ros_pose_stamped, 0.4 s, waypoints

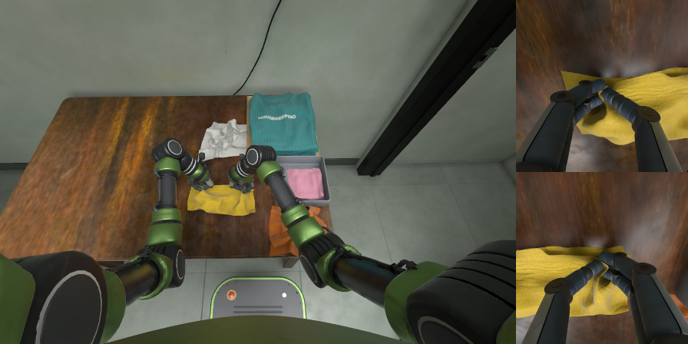R 506 58 19, 2 -2 -100, 9 -100 2, 0, tips 0 -7 146, 12 5 147, -12 3 147. L 512 218 20, 3 1 -100, -24 -97 -1, 0, tips 0 9 146, 12 -4 147, -12 -4 147. Base. Head 0 60. Camera 99 1 859, 50 0 -87, 0 -100 0
right_pose: {position: {x: 0.5061, y: 0.0581, z: 0.0186}, orientation: {x: 0.999, y: 0.044, z: 0.011, w: 0.008}}
right_gripper: {position: 0.0000}
right_thumb: {thumb_x: 0.0000, thumb_y: -0.0074, thumb_z: 0.1456}
right_index: {index_x: 0.0115, index_y: 0.0048, index_z: 0.1467}
right_middle: {middle_x: -0.0115, middle_y: 0.0034, middle_z: 0.1470}
left_pose: {position: {x: 0.5125, y: 0.2177, z: 0.0201}, orientation: {x: -0.993, y: 0.120, z: -0.012, w: 0.005}}
left_gripper: {position: 0.0000}
left_thumb: {thumb_x: 0.0000, thumb_y: 0.0085, thumb_z: 0.1458}
left_index: {index_x: 0.0115, index_y: -0.0036, index_z: 0.1473}
left_middle: {middle_x: -0.0115, middle_y: -0.0042, middle_z: 0.1467}
base: {forward: 0.0000, left: 0.0000, turn_left: 0.000}
head: {pan: -0.001, tilt: 1.049}

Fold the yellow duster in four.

right_pose: {position: {x: 0.5064, y: 0.0505, z: 0.0167}, orientation: {x: 0.999, y: 0.044, z: 0.010, w: 0.009}}
right_gripper: {position: 0.0433}
right_thumb: {thumb_x: 0.0000, thumb_y: -0.0334, thumb_z: 0.1453}
right_index: {index_x: 0.0115, index_y: 0.0319, index_z: 0.1464}
right_middle: {middle_x: -0.0115, middle_y: 0.0296, middle_z: 0.1470}
left_pose: {position: {x: 0.5141, y: 0.2249, z: 0.0163}, orientation: {x: -0.993, y: 0.121, z: -0.011, w: 0.006}}
left_gripper: {position: 0.0408}
left_thumb: {thumb_x: 0.0000, thumb_y: 0.0335, thumb_z: 0.1456}
left_index: {index_x: 0.0115, index_y: -0.0287, index_z: 0.1469}
left_middle: {middle_x: -0.0115, middle_y: -0.0286, middle_z: 0.1466}
base: {forward: 0.0000, left: -0.0001, turn_left: 0.000}
head: {pan: 0.002, tilt: 1.049}
